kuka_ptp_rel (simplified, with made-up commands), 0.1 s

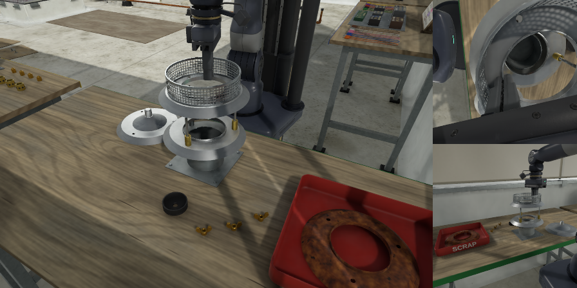R joints -16 4 90 1 85 -103, 379 93 228, 1 1 -100, 88 47 1, 2. Torso joints 424. Base. Camera 891 509 507, -64 -49 -60, -61 79 0

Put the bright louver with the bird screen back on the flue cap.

PTP_REL {A1 0.04, A2 0.18, A3 1.06, A4 0.00, A5 -1.24, A6 -0.06}
GRIP(0.4)
